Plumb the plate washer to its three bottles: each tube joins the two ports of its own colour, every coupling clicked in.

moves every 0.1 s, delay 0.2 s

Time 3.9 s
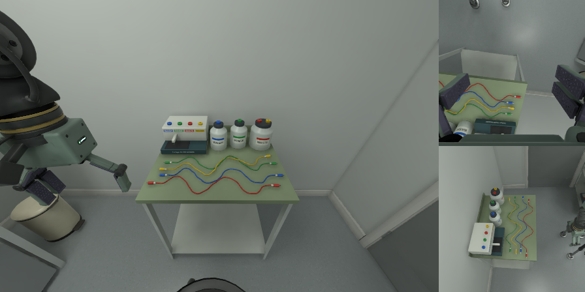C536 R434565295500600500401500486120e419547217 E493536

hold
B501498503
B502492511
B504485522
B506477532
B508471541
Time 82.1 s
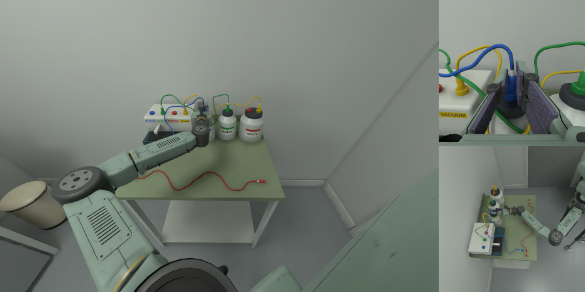C541 R477590424496500600600499504012e417583297 E470541

hold
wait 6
R500499499500500500514
hold
hold
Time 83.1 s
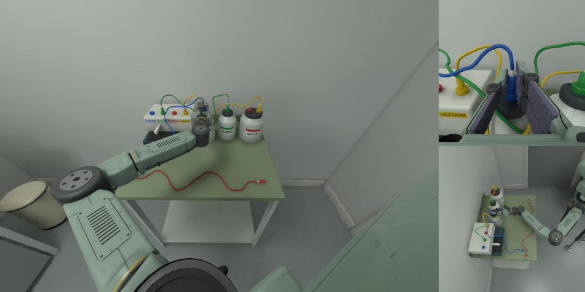C541 R477590424496501600600499504013e417583297 E470541

hold
R500502501
hold
R500500499
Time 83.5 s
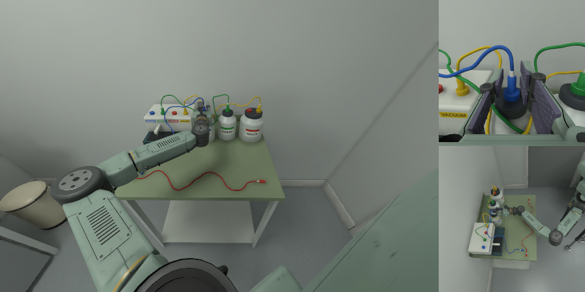C541 R477590424496501600600499504026e417583298 E470541

R500498493501500500500
R499496484
R497495471501502500500
R495495462501505500500
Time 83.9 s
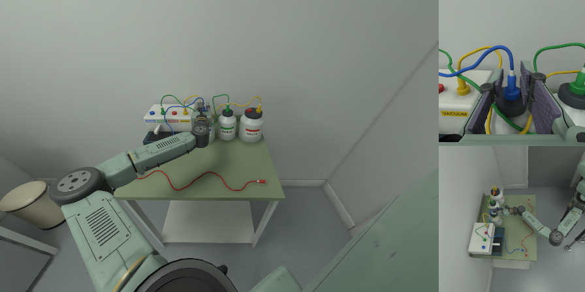C541 R476589419497500600600499503026e415583295 E470541

R489495458500513500500
R484495459500521500500
R479496462499526501500
R477498466497527502500
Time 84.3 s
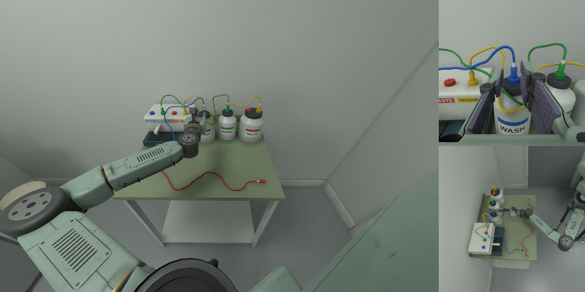C541 R472587403515499599599499485026e404582274 E470541

R475500470491525504500
R473502473486523507500
R473503476483520510500
R471505478482518512500
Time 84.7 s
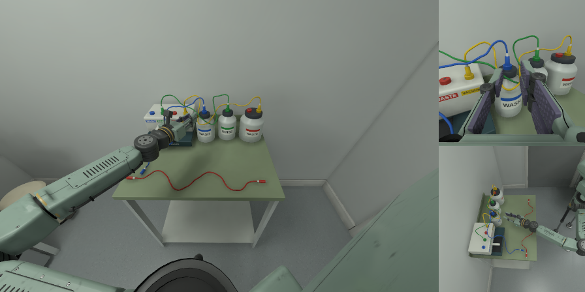C541 R462587390549513586587500451026e400570253 E470541

R470506480481516514500
R468507480481514516500e516459506
R467508481481511517500e513472509
R464511482481507519500e512477511
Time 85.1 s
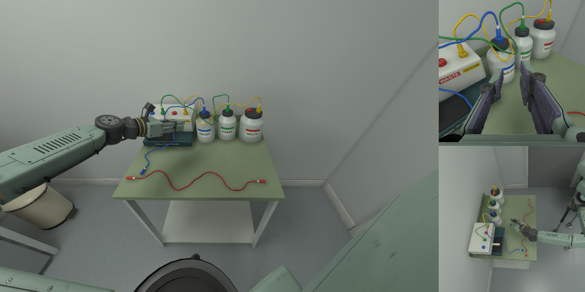C541 R449590380561545565573500431026e406548251 E470541

R463513484481503520500e513478512
R463514485480498520500e513480511
R466514486481492518500e510484509
R468515488482486517500e508489508
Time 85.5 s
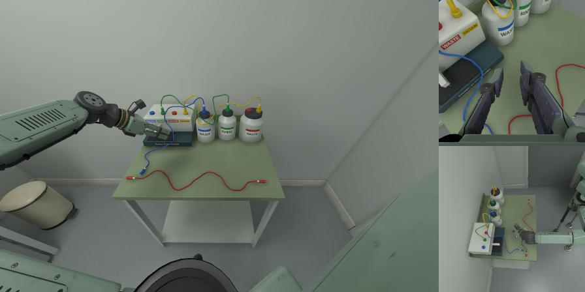C541 R433595372547576545569500428026e411539255 E470541

R470517489482483515500e506493510
R473517491483481512500e504499514
R473520492483480511500e501505517
R475523493483480510500e498513521
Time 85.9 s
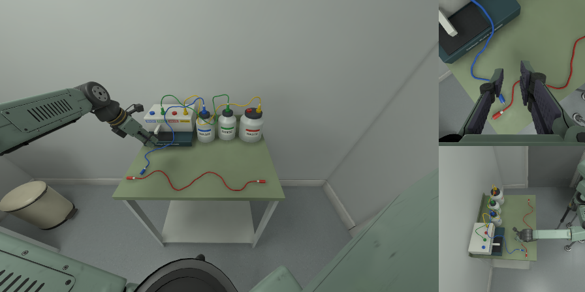C541 R420602367520593530585499447026e413536259 E470541

R477526493483481508500e496518525
R479531494483482506500e495525527
R485533496487488504500e493530522
R490532497492495503500e492530514
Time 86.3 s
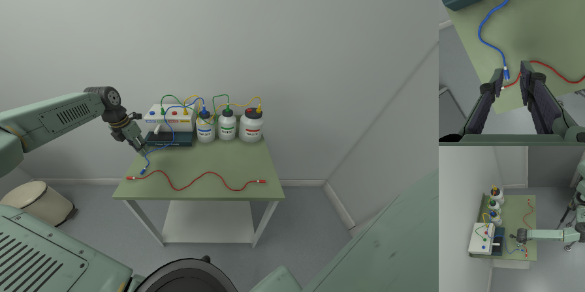C541 R410614364503600508596499473026e411545270 E470541

R495523498e494519506
R499513500499500501500e497509502
R500506500
hold
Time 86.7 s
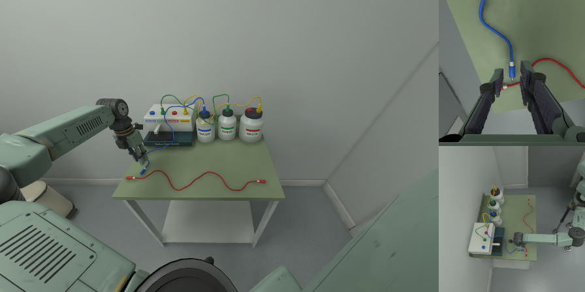C541 R407624363500600500598500478026e409554273 E470541

hold
R500501499
R500505499500498500500
R499510498500496500500
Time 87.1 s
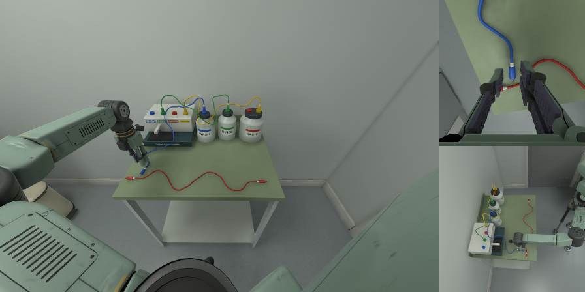C541 R407625363500600500598500478026e409554273 E470541

R500516498500496500500
R500521498500497500500
R500522499
R500519499
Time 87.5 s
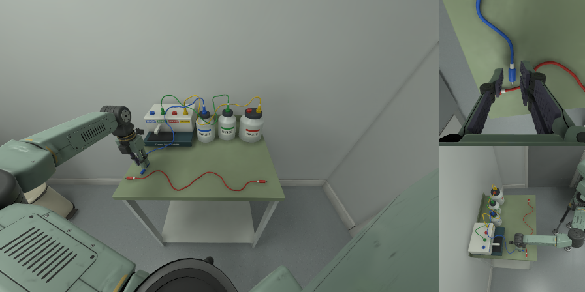C541 R407632362500600500599500483026e408557273 E470541

R500514500
R500509500
hold
hold
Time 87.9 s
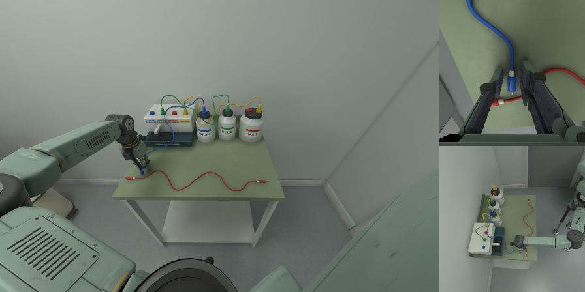C541 R407638362500600500599500483026e407560273 E470541

R500502500500500500474
hold
hold
hold
hold
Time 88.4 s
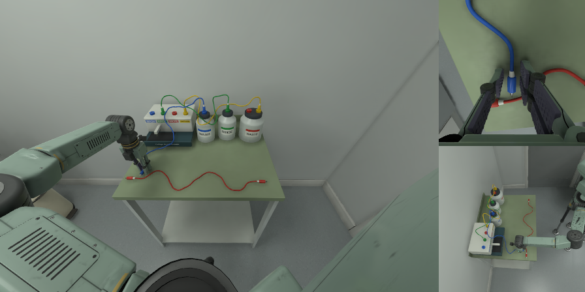C541 R407638362500600500599500483020e407560274 E470541

hold
hold
hold
hold
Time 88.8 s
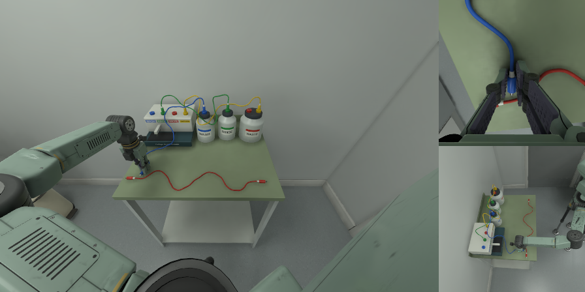C541 R407638362500600500599500483012e407560274 E470541

hold
R500494500
R499485501
R499470506502500499500
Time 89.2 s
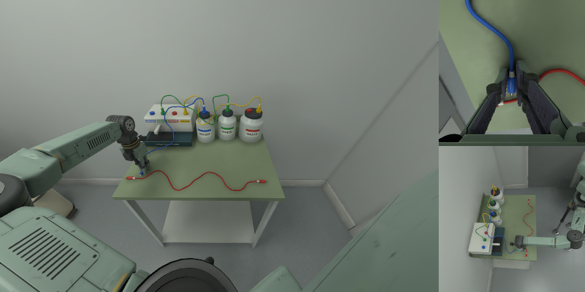C541 R407638362500600500599500483012e407559273 E470541

R498458512506501498500
R496451521512502498500
R495450529518503497500
R494457533523503495500
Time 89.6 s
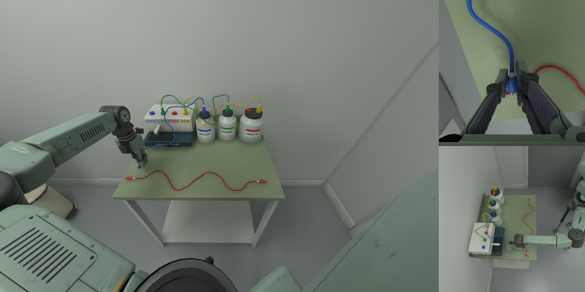C541 R406624366502600507598500482012e408554271 E470541

R493463536527503494500
R493470536528502493500
R493473537529502493500
R493477537529502493500
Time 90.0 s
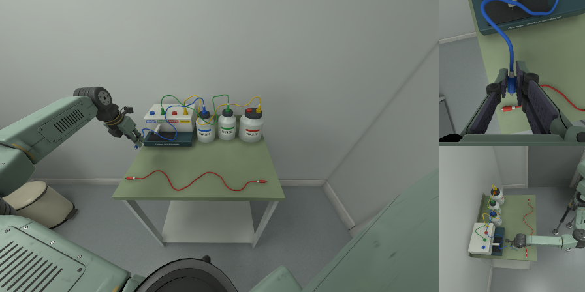C541 R403604383511589545597499477012e405558266 E470541

R493480538530501493500
R493483538530501492500
R494484539530501492500
R495487540529501492500
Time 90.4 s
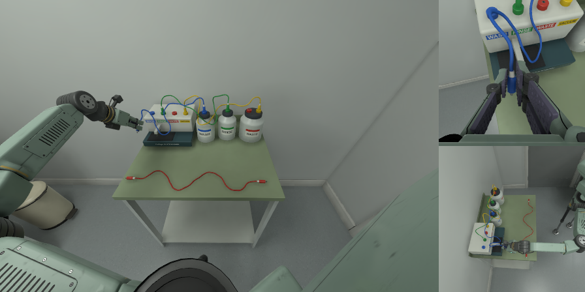C541 R400595397519564574597499475012e401574264 E470541

R496488542529501492500
R497491543528500492500
R499494545526499492500
R502499542518499494500
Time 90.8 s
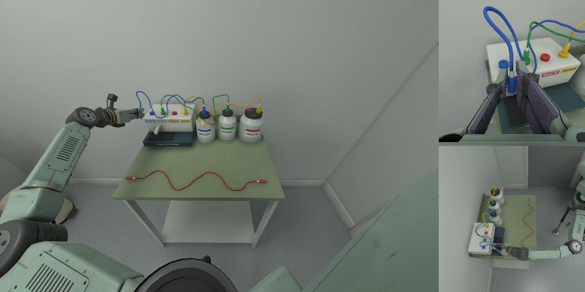C541 R398588417527520594596499472012e405597275 E470541

R504503537511499497500
R505503527
R505503516
R504501507500500500500
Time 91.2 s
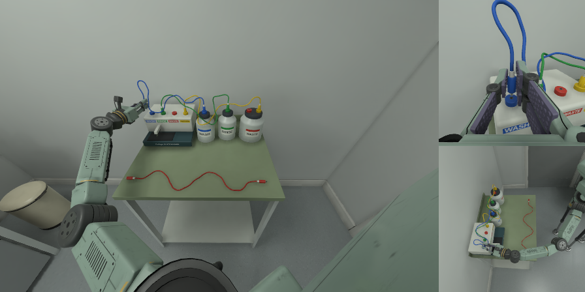C541 R398588433527500596596499473012e416605291 E470541

hold
hold
hold
R500500501
R501503501
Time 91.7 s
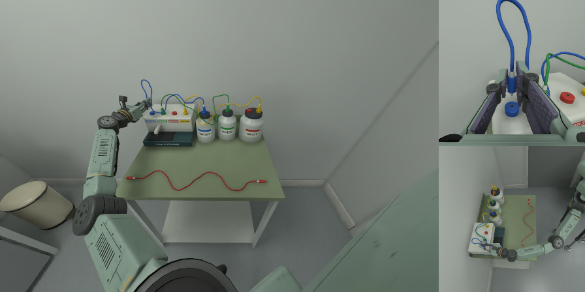C541 R399589434527500596596499473012e417605293 E470541

R502508502501500500500
R501511502
R501512501
R500511500
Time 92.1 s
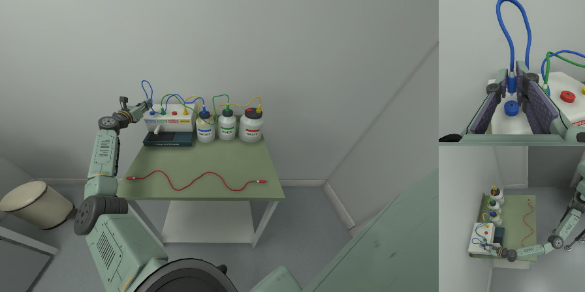C541 R400591435527500596596499473012e418607294 E470541

R500508500
R500508500
R500510500499500500500
R500512501498500500500
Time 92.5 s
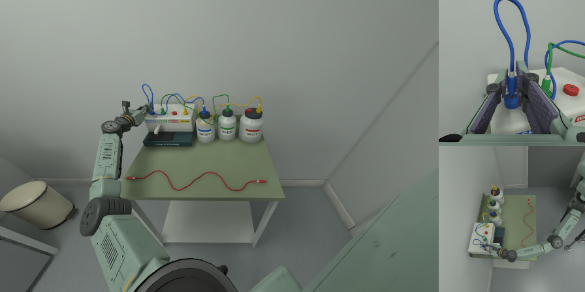C541 R400596435527499596596499473012e419609294 E470541

R500518501497500501500
R501523502497500501500
R500527503495500501500
R500526503
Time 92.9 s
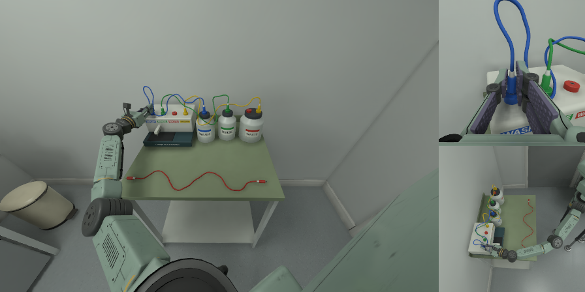C541 R400597435527500596596500473012e419611295 E470541

R500527503
R500522503495501501500
R500515502496501500500
R500508502498500500500
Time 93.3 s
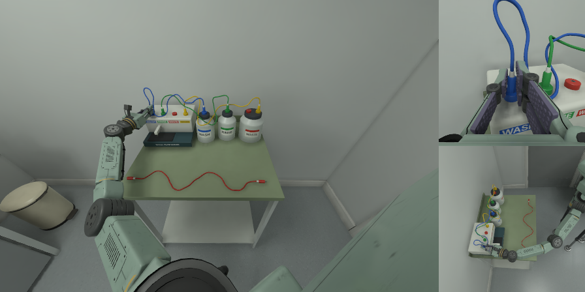C541 R399598436527499596596499473012e419611296 E470541

R500503502499500500500
R500500501500500500500
R500499501
R500498501
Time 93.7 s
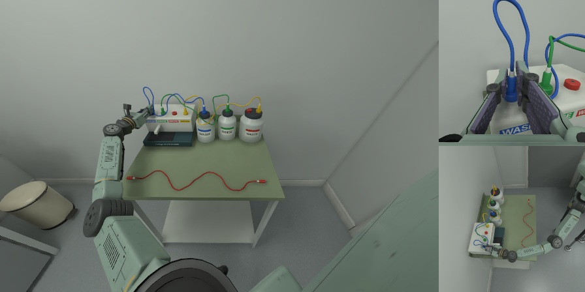C541 R400598435527499596596498473012e419610294 E470541

hold
hold
R500500500500500500500
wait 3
R500500500500500500514
hold
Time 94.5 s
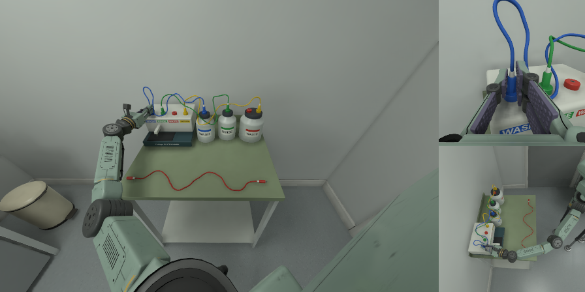C541 R400598435527500596596498473012e419610294 E470541

hold
hold
hold
hold
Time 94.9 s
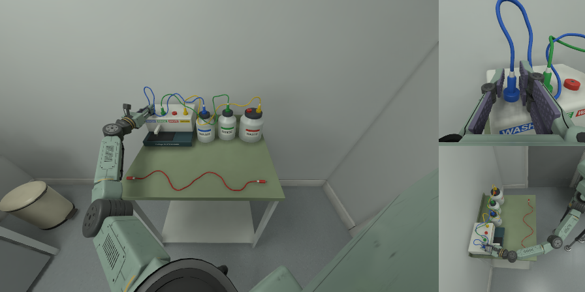C541 R400598435527500596596498473026e419610294 E470541

R499500498
R498498493
R496497483499501501500
R493496470497504502500
R491496461493507503500
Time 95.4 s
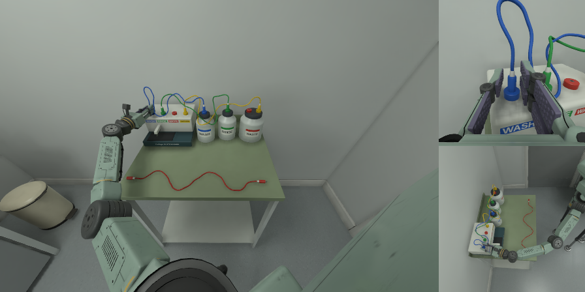C541 R399597433527500596596499473026e417611290 E470541

R492496457486513505500
R495496458482517508500
R497496458480519510500
R498498459480520512500
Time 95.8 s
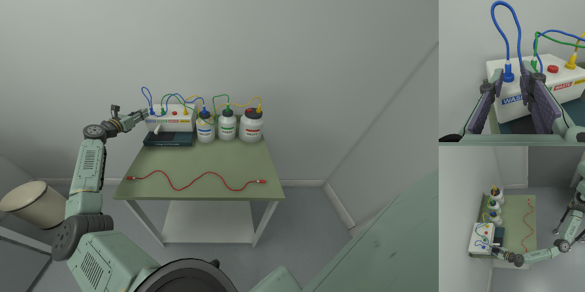C541 R396595416540516590592499460026e408603280 E470541

R499499461482519513500
R501499461482520514500
R502500461483520516500
R502501462485519517500
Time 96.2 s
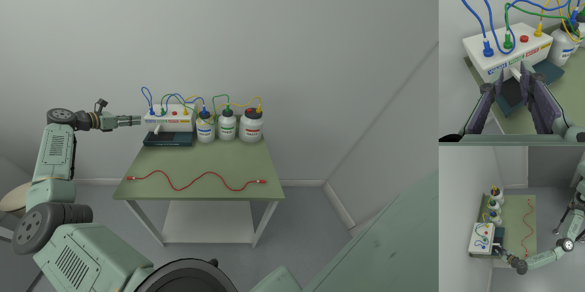C541 R395595396558551564574500433026e408585283 E470541

R502503462485520518500
R502505463486520518500
R504507463488520519500
R504510463490519520500
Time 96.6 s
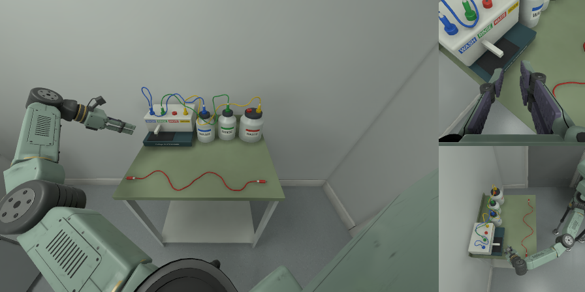C541 R396596381556574538555501417026e409573285 E470541

R504513464491519521500
R504516466492519521500
R504522467494519521500
R504527469496518520500
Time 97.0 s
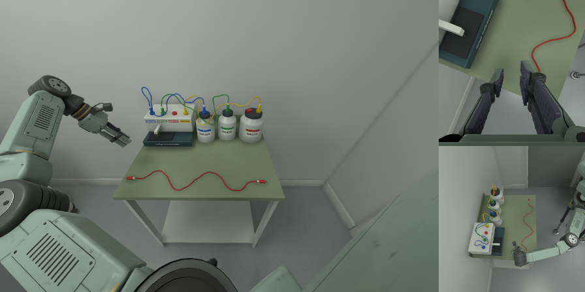C541 R398602364533594510526501403026e406569275 E470541

R504534473497517520500
R503538479498514516500
R503539486499510511500
R502533493500506506500
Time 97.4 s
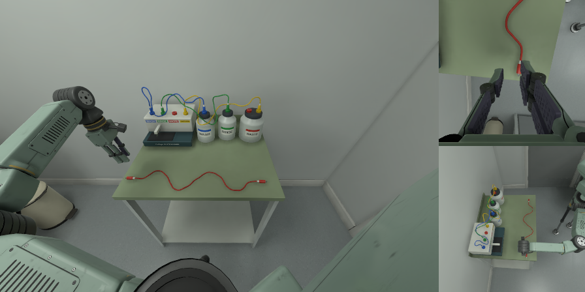C541 R399614353508600501503501400026e401570263 E470541

R501522497
R501512499
R500505500
hold
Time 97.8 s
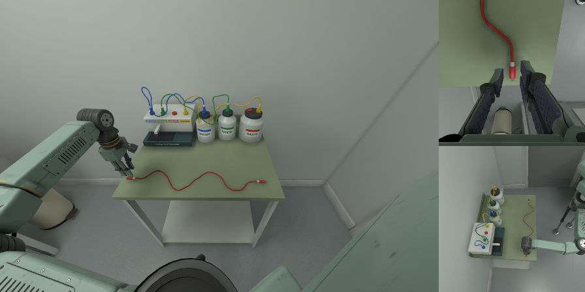C541 R400627350500600500496500400026e400575259 E470541

hold
R499506500500499500500
R498514500499498500500
R499521500
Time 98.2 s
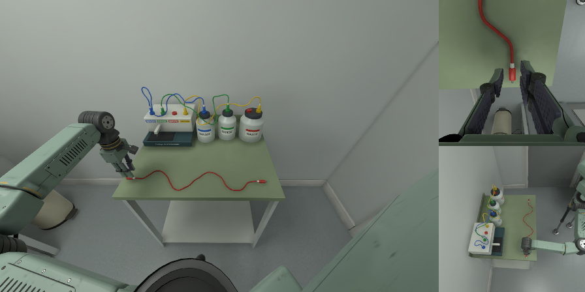C541 R399629350500600500496500400026e400575260 E470541

R500522500500499500500
R500518499
R500511500
R500505500
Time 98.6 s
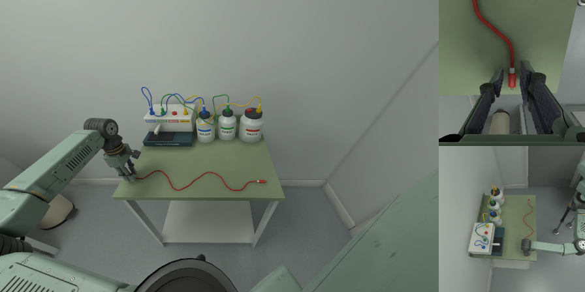C541 R399637350500600499498499400026e400579259 E470541

hold
hold
R500502500500500500490
R500502500500500500490
R500502500500500500490
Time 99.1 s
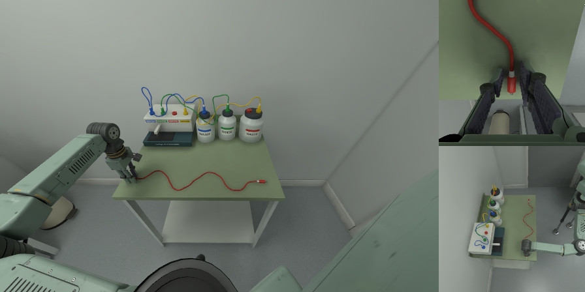C541 R399638350500600500498500400026e400580259 E470541

R500501500500500500490
R500501500500500500484
hold
hold
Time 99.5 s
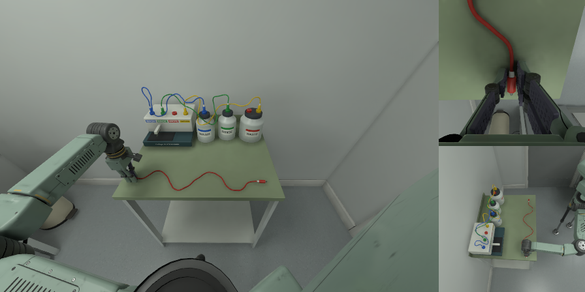C541 R399638350500600500498500400013e400580259 E470541

hold
hold
hold
hold
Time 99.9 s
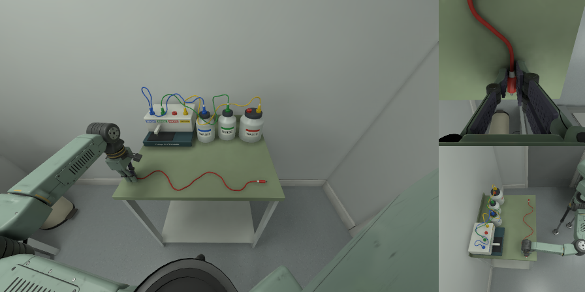C541 R399638350500600500498500400012e400580259 E470541

hold
R500494501
R501487502500500499500
R502478504500500492500
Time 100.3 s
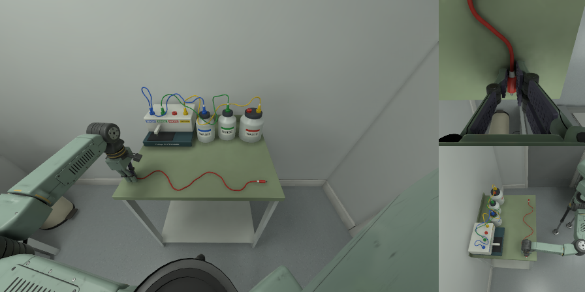C541 R399638350500600500498500400012e400579259 E470541

R504472506500500484500
R506470509499499477500
R507472512499498474500
R509473515500496473500
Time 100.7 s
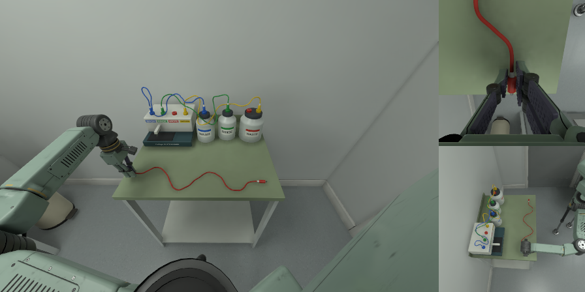C541 R401626352522598500499500400012e401578264 E470541

R510475517500495473500e509502528
R511476519501494473500e509500528
R511477521502492474500
R511478523503490474500
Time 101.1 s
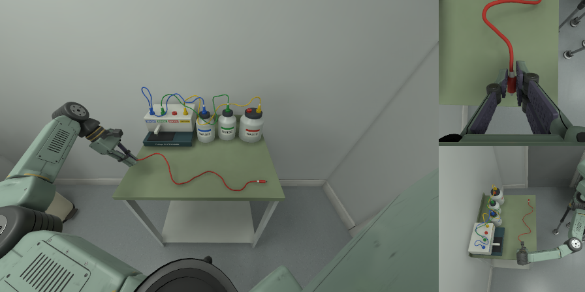C541 R405615360559581503506500400012e405580276 E470541

R512479525503489475500
R513480527504487477500
R514480529505485478500
R514481531506483479500
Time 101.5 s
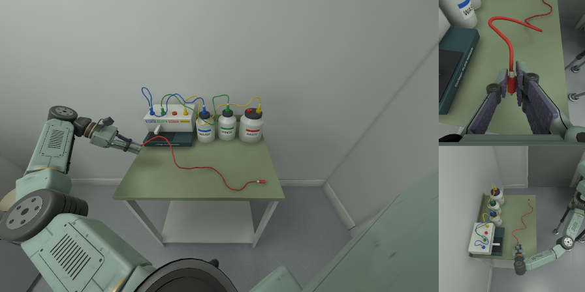C541 R410605371583553519522500402012e408585284 E470541

R513483533507481481500
R513484533508479484500
R514484534508477486500
R514485536508475489500e495529473
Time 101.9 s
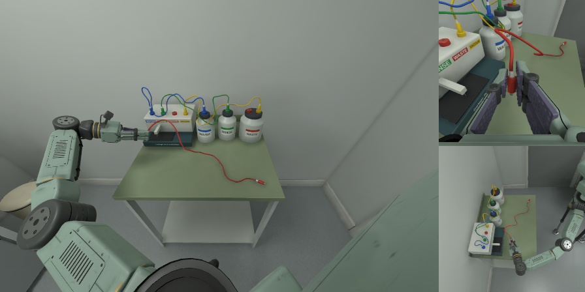C541 R416598385585526546548499412012e407597279 E470541

R514487536508475491500e497524477
R514488537507474493500e499521482
R514490538506473495500e500514488
R514492539505473497500e498500494
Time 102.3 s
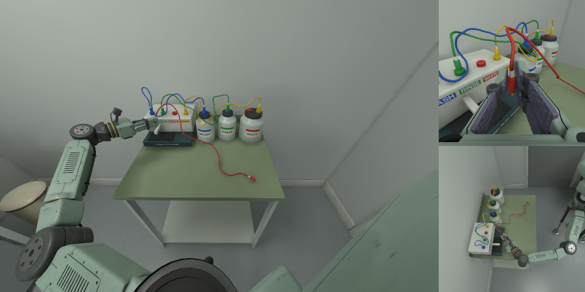C541 R422591401565508576576498435012e406607270 E470541

R514493539504473499500
R512495534503477500500
R512496531502480500500
R510498529502484500500
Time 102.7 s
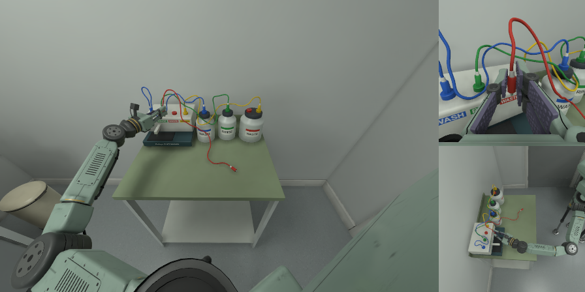C541 R427588416536502593593498464012e404599271 E470541

R508500529501488501500
R506502528500493501500
R504501522
R503502513
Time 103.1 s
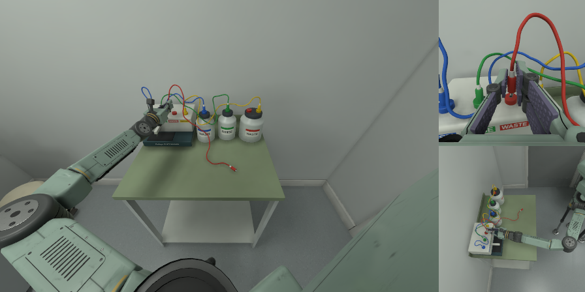C541 R431588431515500599599498485012e407576282 E470541

R502501505
hold
R500500500
hold
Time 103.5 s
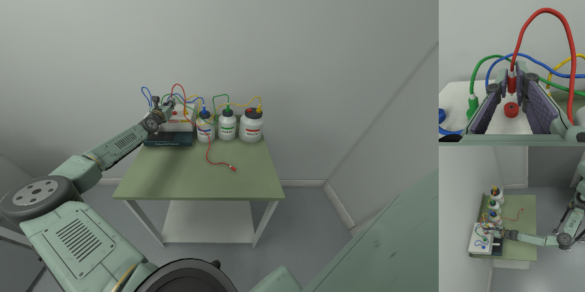C541 R432588435515500599599499485012e409576286 E470541

R500502500
R500506500500499499500
R500510500
R500512500
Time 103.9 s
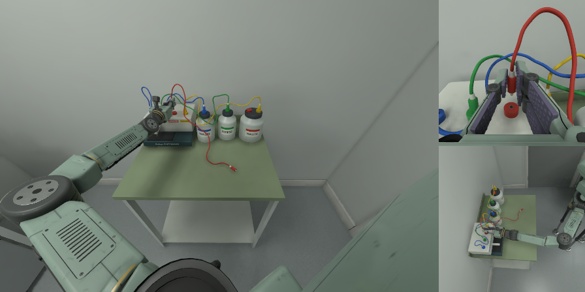C541 R432589435514500599599499486012e409577286 E470541

R500512500e499517500
R500509500e499515499
R500508500e499509500
R500509500e500504501
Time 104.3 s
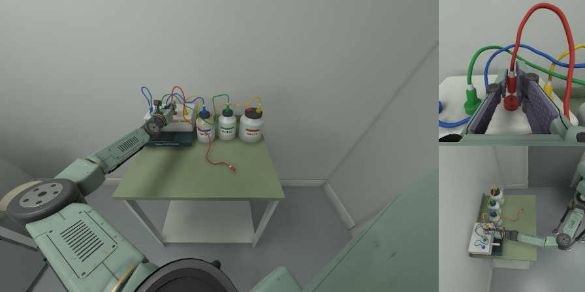C541 R432594435514500599599498486012e409583286 E470541

R500511501499500500500e501504502
R500516501497500501500
R500522501496500501500
R500527502495501500500
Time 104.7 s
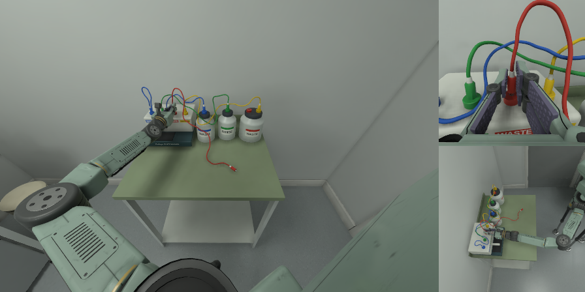C541 R432596435514500599599498486012e409584286 E470541

R500530502494501500500
R500527502
R500525502
R500517502496500500500
